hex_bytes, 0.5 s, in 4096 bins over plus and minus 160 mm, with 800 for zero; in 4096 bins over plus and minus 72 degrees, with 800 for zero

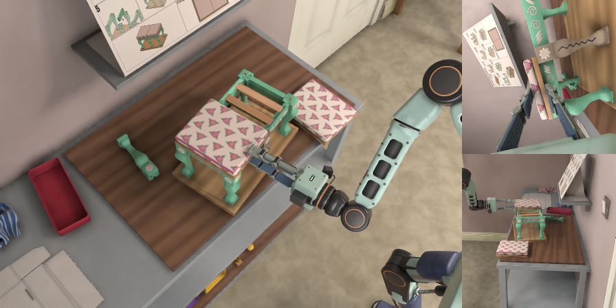R 85 985 590, -82 2 57, 1 100 -2, 32. Base. Camera 1966, 2 85 52, 100 -2 0

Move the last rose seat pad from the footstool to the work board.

7196957DA80D8007FCFFF800800800
